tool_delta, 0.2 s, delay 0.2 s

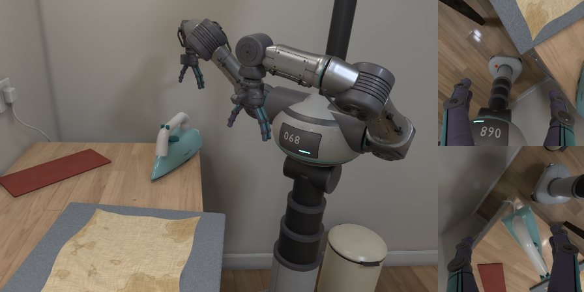R -81 321 1180, 0 100 0, 76 0 -65, 83, tips 0 -50 96, 8 49 97, -8 49 97. L 77 295 721, 0 100 0, -76 0 65, 83, tips 0 50 96, 8 -49 97, -8 -49 97. Camera 1386, 2 42 91, 100 -5 0

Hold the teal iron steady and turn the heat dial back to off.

R491505503500500497500t500502500i500498500m500498500 L500500500
